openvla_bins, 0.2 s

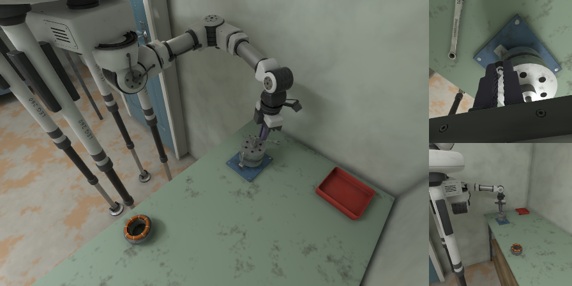R 177 -27 726, -1 67 74, 25 72 -65, 9. Base. Camera 624, 1 -68 -74

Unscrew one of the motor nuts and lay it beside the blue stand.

128 128 128 128 66 59 15 128 128 128
